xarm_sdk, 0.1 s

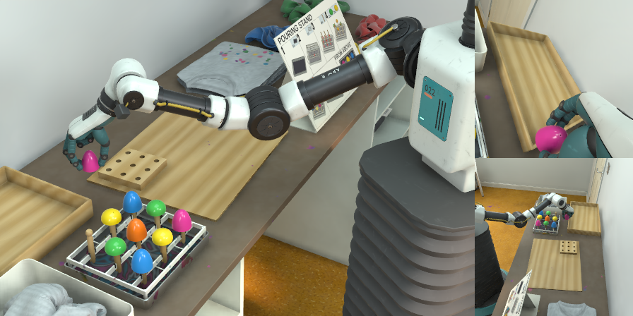R 676 -428 167, 1 2 -100, 96 -28 0, 32, tips 15 22 124, 23 69 126, 6 70 125, -10 43 56, -22 41 51. Base. Camera 921 855 1025, -36 -75 -56, -90 43 0
arm.set_servo_cartesian([676.3, -427.6, 167.2, 179.8, -1.5, 74.0])
arm.set_gripper_position(286)
arm.move_thumb(14.7, 22.5, 124.1)
arm.move_index(23.3, 69.4, 125.5)
arm.move_middle(6.0, 70.2, 124.7)
arm.move_ring(-10.0, 43.3, 55.5)
arm.move_little(-21.8, 41.4, 50.7)
base.move(0.0, 0.0, 0.0)

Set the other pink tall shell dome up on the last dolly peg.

arm.set_servo_cartesian([700.6, -372.5, 163.2, 179.9, -1.2, 74.7])
arm.set_gripper_position(153)
arm.move_thumb(15.9, 32.4, 122.3)
arm.move_index(22.7, 64.2, 124.5)
arm.move_middle(5.9, 65.8, 123.7)
arm.move_ring(-10.4, 42.7, 55.6)
arm.move_little(-21.4, 41.3, 50.7)
